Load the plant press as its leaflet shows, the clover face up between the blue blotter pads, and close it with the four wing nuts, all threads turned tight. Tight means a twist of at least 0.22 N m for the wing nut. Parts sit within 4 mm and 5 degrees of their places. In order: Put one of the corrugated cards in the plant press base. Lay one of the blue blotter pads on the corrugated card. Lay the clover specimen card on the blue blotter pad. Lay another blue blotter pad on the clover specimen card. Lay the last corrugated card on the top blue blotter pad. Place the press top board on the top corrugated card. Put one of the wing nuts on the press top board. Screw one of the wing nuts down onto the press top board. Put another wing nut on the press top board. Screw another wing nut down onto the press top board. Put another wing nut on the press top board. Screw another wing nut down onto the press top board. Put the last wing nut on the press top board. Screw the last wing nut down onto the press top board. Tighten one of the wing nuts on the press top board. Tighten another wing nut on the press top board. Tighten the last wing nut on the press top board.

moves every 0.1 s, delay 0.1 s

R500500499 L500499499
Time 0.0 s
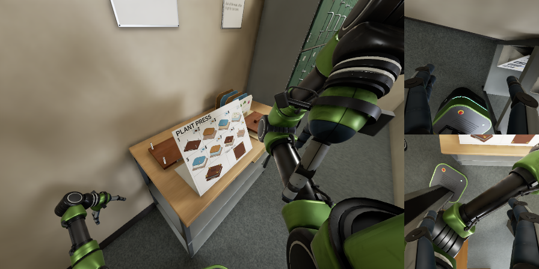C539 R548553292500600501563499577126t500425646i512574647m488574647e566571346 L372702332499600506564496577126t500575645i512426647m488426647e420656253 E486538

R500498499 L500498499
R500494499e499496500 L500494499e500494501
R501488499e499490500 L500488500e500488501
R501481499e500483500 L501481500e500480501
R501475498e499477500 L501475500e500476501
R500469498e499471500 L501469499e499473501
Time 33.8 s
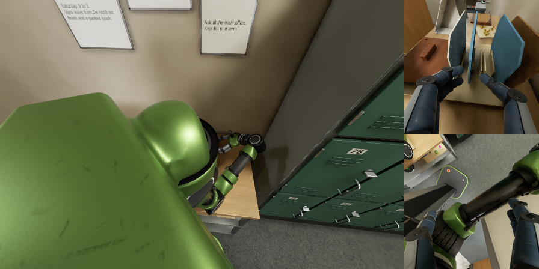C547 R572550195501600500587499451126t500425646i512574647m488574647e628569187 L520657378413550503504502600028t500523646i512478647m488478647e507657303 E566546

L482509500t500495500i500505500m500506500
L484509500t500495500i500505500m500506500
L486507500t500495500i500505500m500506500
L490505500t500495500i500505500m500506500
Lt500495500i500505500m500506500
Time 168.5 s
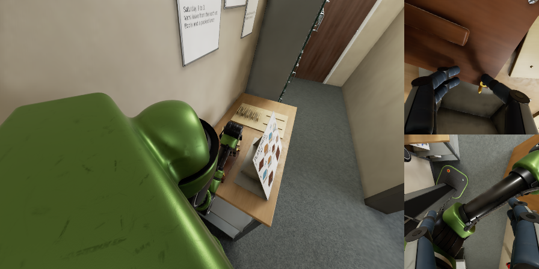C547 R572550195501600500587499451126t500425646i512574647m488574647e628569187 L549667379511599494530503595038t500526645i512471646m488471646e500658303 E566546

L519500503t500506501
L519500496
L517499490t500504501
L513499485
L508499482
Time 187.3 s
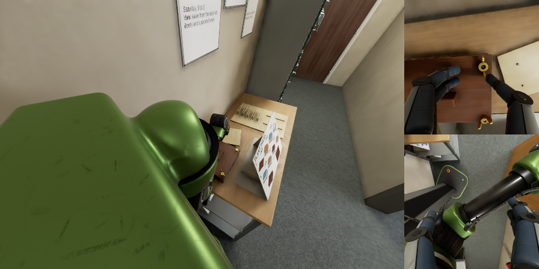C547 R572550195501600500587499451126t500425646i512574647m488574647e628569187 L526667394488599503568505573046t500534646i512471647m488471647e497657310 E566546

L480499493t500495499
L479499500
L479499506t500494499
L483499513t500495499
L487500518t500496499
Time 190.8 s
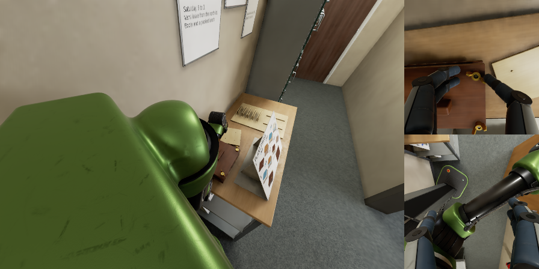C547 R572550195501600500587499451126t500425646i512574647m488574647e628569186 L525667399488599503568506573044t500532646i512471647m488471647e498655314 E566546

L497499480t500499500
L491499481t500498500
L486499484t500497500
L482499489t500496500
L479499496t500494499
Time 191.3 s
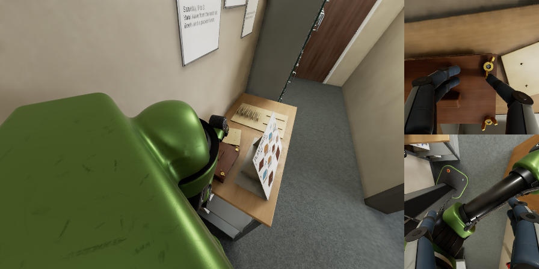C547 R572550195501600500587499451126t500425646i512574647m488574647e628569187 L525667392488599503568505573047t500535646i512471647m488471647e496657308 E566546

L478499502
L481499509t500493499
L484500515
L491500519t500496499
L497500521
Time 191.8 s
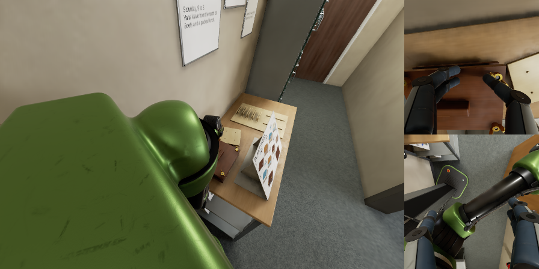C547 R572550195501600500587499451126t500425646i512574647m488574647e628569187 L517667393488599503568506573040t500528645i512471647m488471647e494657308 E566546

L505500519t500501500
L510500517t500503501
L509500510t500505501
L506500505t500506501
Lt500506501
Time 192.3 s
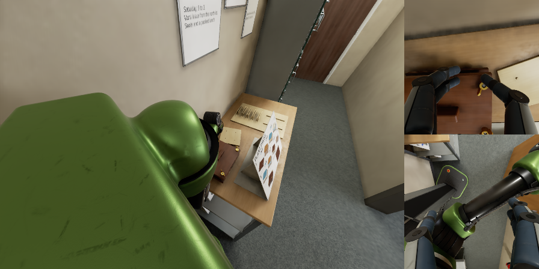C547 R572550195501600500587499451126t500425646i512574647m488574647e628569187 L519667401488599503568506573037t500525645i512471647m488471647e496655314 E566546

Lt500506501
Lt500506501
Lt500506501
Lt500506501
hold
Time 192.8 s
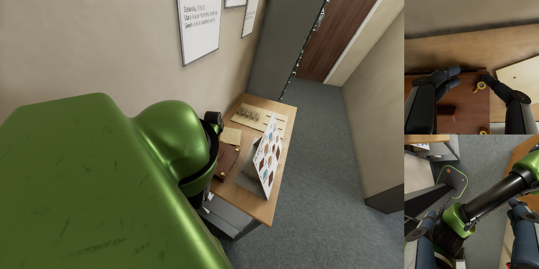C547 R572550195501600500587499451126t500425646i512574647m488574647e628569187 L519667401488599503568506573041t500529645i512471647m488471647e496655315 E566546

hold
hold
R499497499 L499498499
R499493499e500495501 L499493499t500502500e500494500
R499488499e500489501 L500488499t500501500e500488500
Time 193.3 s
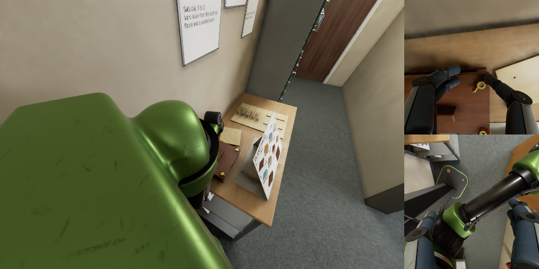C547 R572550195501600500587499451126t500425646i512574647m488574647e628569187 L519667401488599503568506573045t500533646i512471647m488471647e496655315 E566546

R499483499e500484501 L500481499e500481500
R499478498e500479501 L499477499t500498500e500477500
R499472498e500474501 L499472499t500497500e501474501
R499467499e500469501 L499467500e501472503
R499468499e500469501 L499467500e501472503
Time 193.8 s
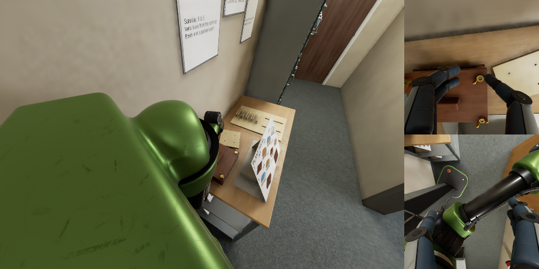C547 R572549195501600500587499451126t500425646i512574647m488574647e628570187 L519667401488599503568506573044t500532646i512471647m488471647e496656315 E566546

R499470499e500472501 L499470500e501473502
R499473499e500474501 L499472499e500474501
R499475499e500476501 L499474499e500474500
R498475499e500476502 L499473499e500474500
R498474499e500475501 L499473499e501474500
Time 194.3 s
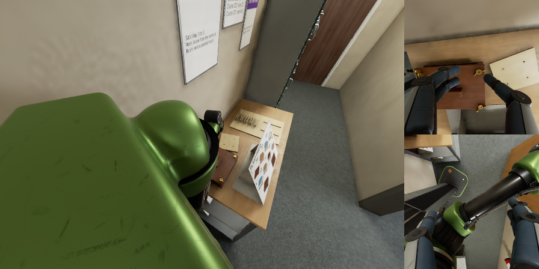C547 R572548195501600500587499451126t500425646i512574647m488574647e628568186 L519666401488599503568506573043t500531646i512471647m488471647e496656315 E566546

R498473499e500475501 L500473499e501474500
R499474499e500476501 L500474499e501474500
R499475499e500477501 L500475500e500474500
R499474499e500476501 L499474500e500474500
R499474499e500475501 L499473499e500474500
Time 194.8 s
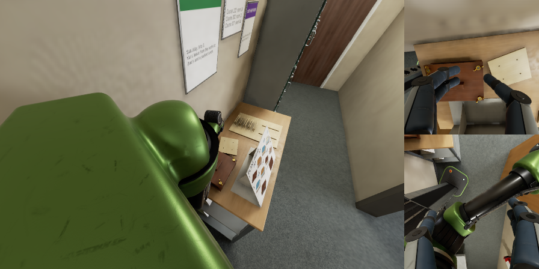C547 R572548195501600500587499451126t500425646i512574647m488574647e628568187 L519666401488599503568506573043t500531646i512471647m488471647e496656315 E566546

R499474499e500476501 L499473499e500474500
R499473498e500475501 L499473499e500474500
R499474498e500476501 L499474499e500474500
R499473498e500475501 L499473499e500474500
R499474499e500475502 L499473499e501474500
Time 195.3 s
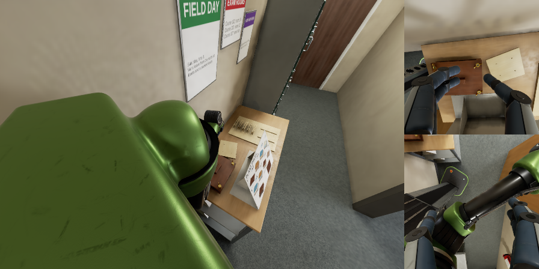C547 R572548195501600500587499451126t500425646i512574647m488574647e628568186 L519666401488599503568506573043t500531646i512471647m488471647e496656315 E566546

R499473499e500475502 L499473499e501473501
R499474499e500475502 L499473500e501473500
R498473499e500475501 L499473500e500473500
R498474499e500475501 L499473499e500473500
R499473499e500475501 L499473499e501473500
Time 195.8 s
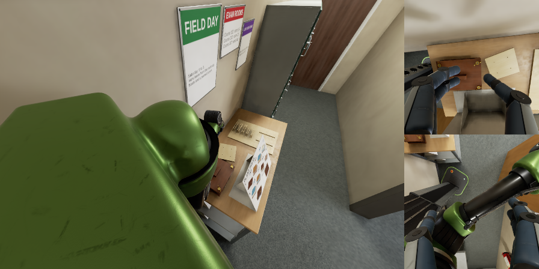C547 R572548195501600500587499451126t500425646i512574647m488574647e628568186 L519666401488599503568506573043t500531646i512471647m488471647e496656315 E566546

R499473499e500475501 L499473499e501473500
R499474499e500476501 L499473499e501473500
R499477499e500478501 L499476499e500474499
R499481498e500483501 L499480499e500476497
R499486498 L499486499e500482498
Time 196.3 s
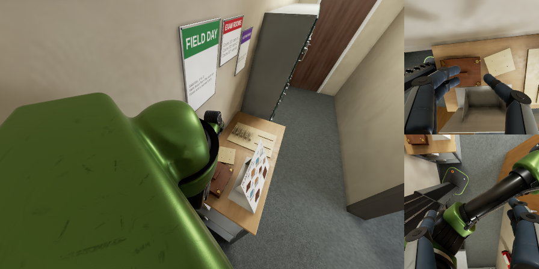C547 R572549195501600500587499451126t500425646i512574647m488574647e628569187 L519666401488599503568506573043t500531646i512471647m488471647e496656315 E566546

R499491498 L500491499e500489499
hold
R499498499
hold
hold
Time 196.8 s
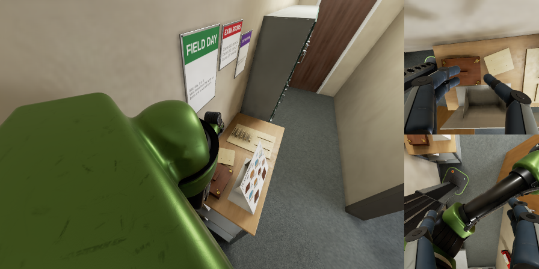C547 R572550195501600500587499451126t500425646i512574647m488574647e628569186 L519668401488599503568506573043t500531646i512471647m488471647e496655314 E566546

hold
L499508499500506500500t500497499i500502500m500501500
L501519498499512500500t500494499i500505500m500505500
L502535498498521501500t500494500
L504546498497528501500i500505500m500505500
L505555498497533501500t500499500i500501500m500501500
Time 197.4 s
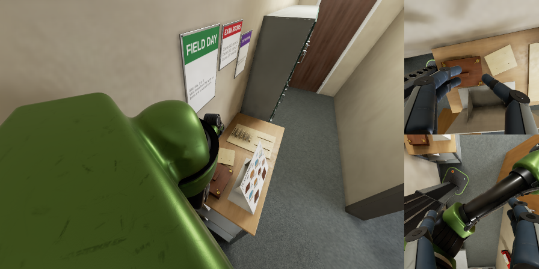C547 R572550195501600500587499451126t500425646i512574647m488574647e628569186 L520673401488599503576507565035t500526645i512475647m488474647e495656313 E566546

L506559498497535501500t500496498i500504499m500503499
L506561498497536501500t500498500i500502500m500502500
L506561498497536501500t500497500
L505561498496537501500t500495499i500503499m500504499
L505561498496537501500t500501500i500499500m500499500
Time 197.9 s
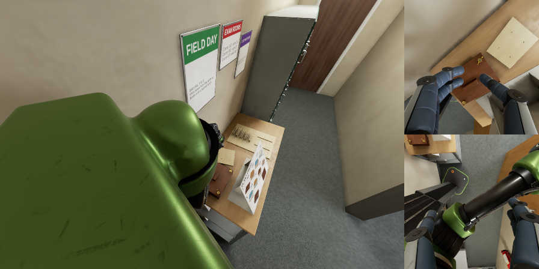C547 R572550195501600500587499451126t500425646i512574647m488574647e628569186 L522698400487599504597511520028t500522645i512478646m488478646e494656311 E566546

L506560498496536500500t500501500i500500501m500500501
L506557498497534500500t500503501i500499501m500499501
L505548498497530500500
L503537498498523500500
L502521499499514500500
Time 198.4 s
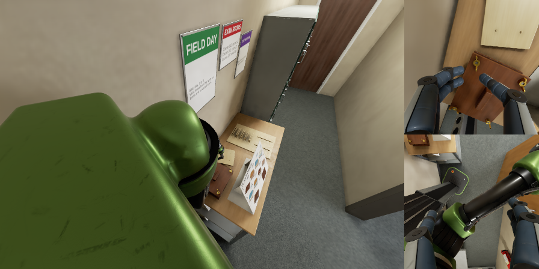C547 R572550195501600500587499451126t500425646i512574647m488574647e628569186 L525723400488599505594512469027t500523645i512478647m488478647e496654319 E566546

L500510499500507500500
L500502499
hold
hold
hold
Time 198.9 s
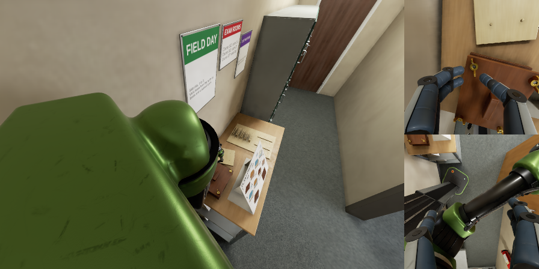C547 R572550195501600500587499451126t500425646i512574647m488574647e628569186 L525729400489599505589512457028t500523645i512478647m488478647e497652322 E566546

L499505500500503500500t500495500i500506500m500505500
L499511500500506500500
L499515499500508500500m500505500
L499516499500508500500t500499500i500501500m500501500
L499514499500507500500t500494498i500505498m500505498
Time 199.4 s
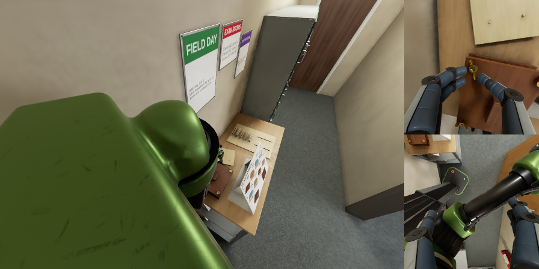C547 R572550195501600500587499451126t500425646i512574647m488574647e628569186 L525733400489599506587512451018t500518645i512484647m488483647e497652324 E566546

L499512499500506500500t500497500i500502500m500503500
L499507499500509500500t500495499i500505499m500504499
L499503500500514500500t500491497i500508498m500508498
L499500500500522500500t500501501i500499501m500500501
L498500500500529500500i500498501m500498501
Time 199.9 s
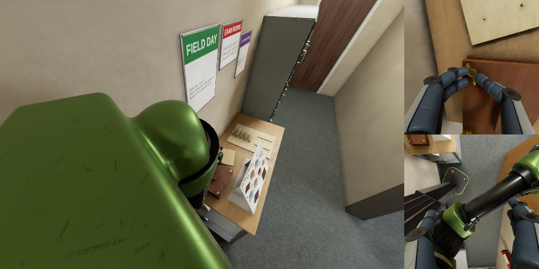C547 R572550195501600500587499451126t500425646i512574647m488574647e628569186 L525737400490599507579512439008t500513644i512487646m488489645e498650327 E566546

L497500500500535500500t500503501
L497500501500539500500t500502501
L497500501500541500500
L498499501500541500500i500501499
L498499500500541500500t500499500
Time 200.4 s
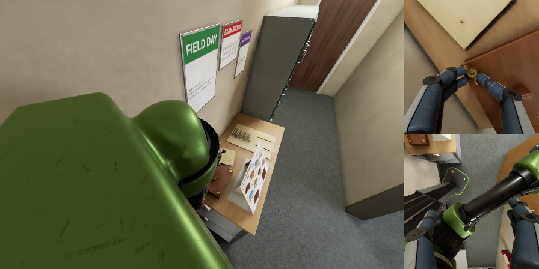C547 R572550195501600500587499451126t500425646i512574647m488574647e628569186 L525737401496599512537513408016t500517646i512484647m488486647e500647332 E566546

L498499500500540500500
L498499501500537501500t500498500i500502499
L499499501500533501500
L499499501500529501500i500503499
L499499501500526500500t500498499i500503499
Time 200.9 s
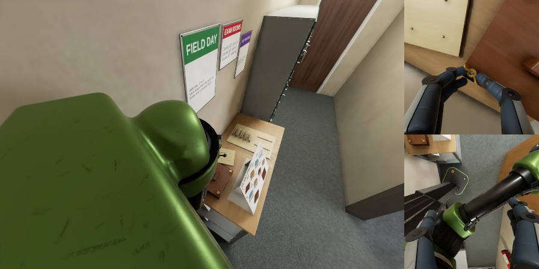C547 R572550195501600500587499451126t500425646i512574647m488574647e628569186 L524737401502599512484513402015t500516646i512484647m488486647e503644335 E566546

L499499500500522500500i500504499
L499499500500520500500
L499499500500518500500
L499499500500518500500i500505499
L499499500500518500500
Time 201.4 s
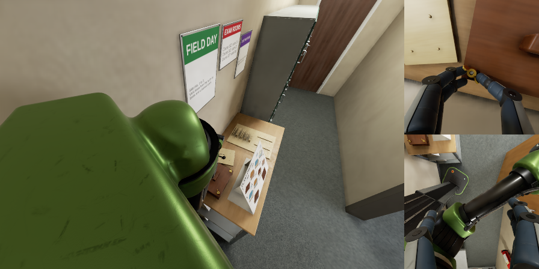C547 R572550195501600500587499451126t500425646i512574647m488574647e628569186 L524737402506599511455512412016t500517646i512483647m488486647e505644336 E566546

L500499500500519501500t500496499i500507498
L500499500500519501500
L500499500500518500500
L500500500500514500500t500495498i500508497
L499500500501511500500t500494498i500509497
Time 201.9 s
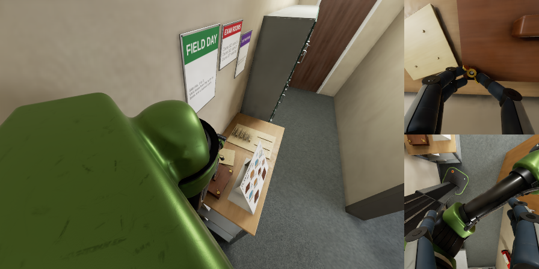C547 R572550195501600500587499451126t500425646i512574647m488574647e628569186 L524737402508599509434512426017t500518646i512482648m488486647e506644336 E566546

L499499499501508500500
L499499499501507500500t500494498i500509497
L500499499500506500500i500509497
L500499499500507500500t500494498i500510497
L500499500500510500500
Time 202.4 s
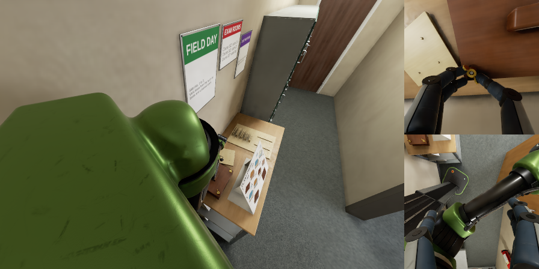C547 R572550195501600500587499451126t500425646i512574647m488574647e628569186 L525737402509599508426512434015t500517646i512483647m488486647e506644334 E566546

L500499500500514500500
L500499500500517500500i500511496
L500499500500518500500t500493498
L500499500500515500500i500512496
L500499499500511500500t500492497i500513495
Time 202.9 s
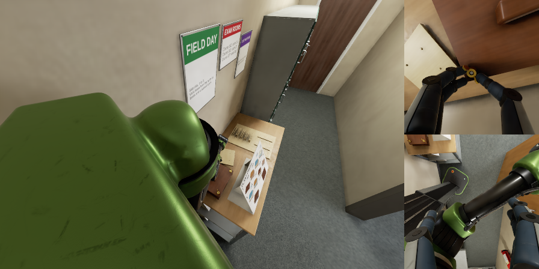C547 R572550195501600500587499451126t500425646i512574647m488574647e628569186 L525737402511599506414512450016t500517646i512483647m488486647e506645334 E566546

L500499499501509500500
L500499499501508500500
L500499499501507500500t500491497i500514495
L500499499500507500500
L500499499500507500500i500515494
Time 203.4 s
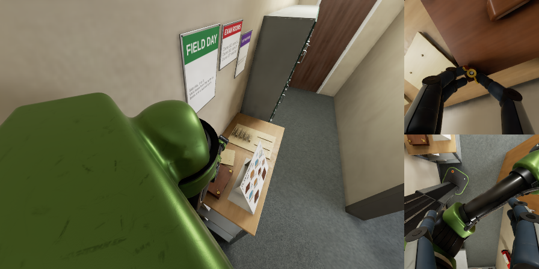C547 R572550195501600500587499451126t500425646i512574647m488574647e628569186 L525737402511599505409512460016t500517646i512483647m488486647e506646332 E566546

L500499499500507500500
L500499499500507500500t500490497
L499499499500507500500i500516494
L499499499500507500500
L500499499501507500500t500489496
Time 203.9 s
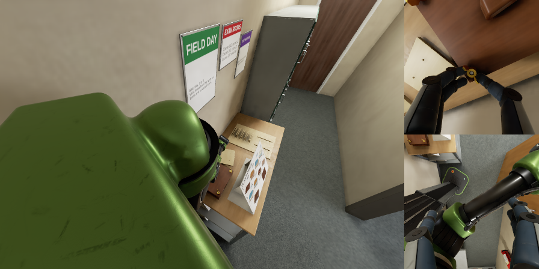C547 R572550195501600500587499451126t500425646i512574647m488574647e628569186 L525737402511599504406512467016t500517646i512483647m488486647e506646332 E566546

L500499499501508500500i500517493
L500499499500508500500
L500499499500508500500t500489496
L500499499500507500500i500518493
L500499499500507500500t500488496i500518492
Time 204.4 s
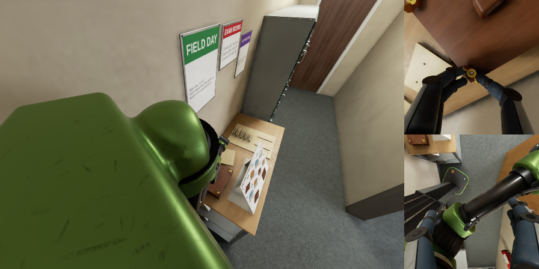C547 R572550195501600500587499451126t500425646i512574647m488574647e628569186 L525737403512599503404512476016t500517646i512483647m488486647e506646331 E566546

L500499499500507500500i500519492
L500499499500508500500
L500499499501508500500
L500499499501508500500i500520492
L500499499500507500500t500487495i500520491
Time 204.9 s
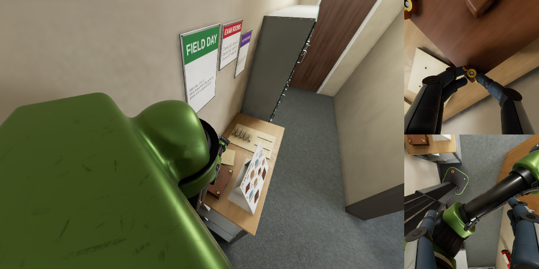C547 R572550195501600500587499451126t500425646i512574647m488574647e628569186 L525737403512599502402512484016t500517646i512483647m488486647e506647330 E566546

L500499499500507500500
L500499499500508500500
L500499499500508499500t500486495i500521491
L500499499500508499500
L499499499500508500500
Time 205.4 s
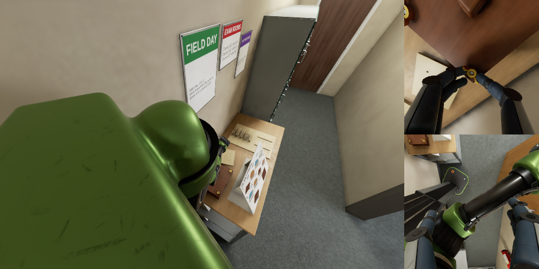C547 R572550195501600500587499451126t500425646i512574647m488574647e628569186 L525737403512599501401512492015t500517646i512484647m488486647e506648329 E566546

L500499499501508500500i500522491
L500499499501508500500i500522490
L499499499500499500500t500485495
L499499499t500485494i500523490
hold
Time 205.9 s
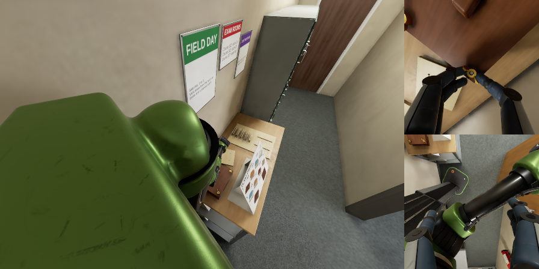C547 R572550195501600500587499451126t500425646i512574647m488574647e628569186 L525737403512599500401512497015t500516646i512484647m488486647e506648328 E566546

Li500523489
Li500523489
L500498499500499500500t500492495i500518490m500494500
L500498498501492499500t500495496i500515491m500493500
L499497497502486499500t500496496i500514491
L498493497505483497500t500496497i500512493
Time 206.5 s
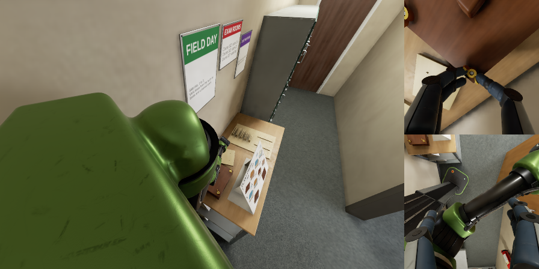C547 R572550195501600500587499451126t500425646i512574647m488574647e628569186 L526737403512599501401512492017t500517645i512485646m488482647e506647329 E566546

L498489497508485496500t500497498i500510494
L497483497511490494500t500499499i500507496
L497479496513495494500i500505498
L498476494514497493500t500501500i500501500
L499477491515494492500t500505502i500490505
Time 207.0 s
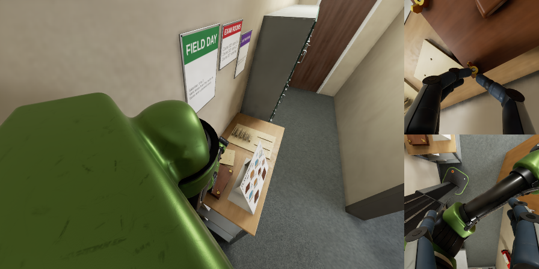C547 R571550195501600500587499451126t500425646i512574647m488574647e628569186 L525733402517598515405520475013t500516643i512492641m488479647e502652320 E566546

L500481485516487489500t500506503i500487506
L500487478517479486500t500506503i500488505
L499490472516473483500t500503501i500493502
L499492469514470482500
L499493467512468481500
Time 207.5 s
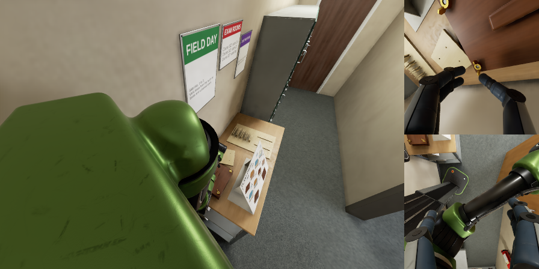C547 R572550195501600500587499451126t500425646i512574647m488574647e628569186 L525725397525588541417541463026t500522646i512480647m488479647e494659300 E566546

L500495467509467481500
L501496467507467480500
L501497468504467480500
L501498467502466480500
L501498468500466481500
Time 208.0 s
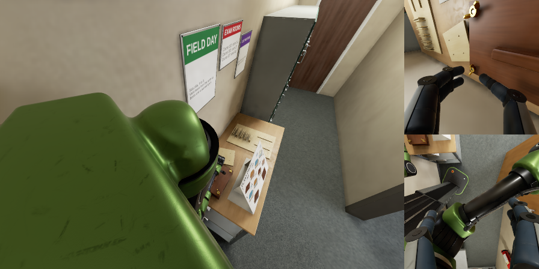C547 R572550195501600500587499451126t500425646i512574647m488574647e628569187 L526723384521574564456566439027t500522645i512479647m488479647e486660281 E566546

L500498468498466481500
L500499468496466481500
L501500469494466481500
L501501470492466482500
L501501471491466483500
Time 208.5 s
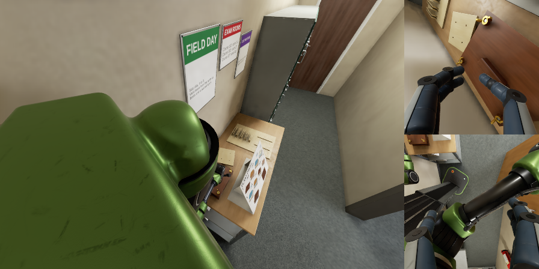C547 R572550195501600500587499451126t500425646i512574647m488574647e628569187 L526722371507572569509569428027t500522645i512479647m488479647e480659269 E566546

L501501472489466484500
L501502472488466484500
L500503473487467485500
L500503474486467485500
L500503475485467486500
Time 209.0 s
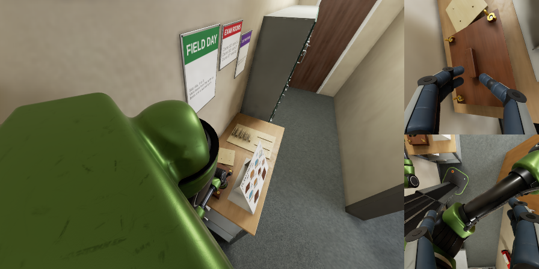C547 R572550195501600500587499451126t500425646i512574647m488574647e628569187 L527723358493582557559550436027t500522645i512479647m488479647e476657265 E566546

L500504476484466486500
L500505477483466487500
L500506478482467488500
L500506479481467489500
L500506480481468489500
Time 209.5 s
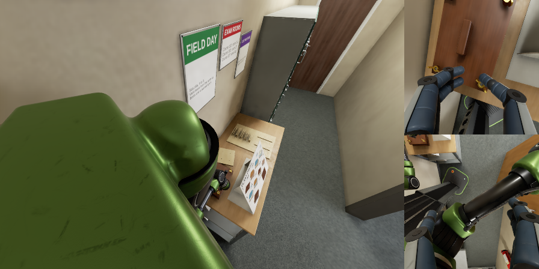C547 R572550195501600500587499451126t500425646i512574647m488574647e628569187 L527725348488594531591523466027t500522645i512479647m488479647e475657262 E566546

L499507481482470490500
L499507485485475492500
L499506489488482495500
L499503494493490497500
hold
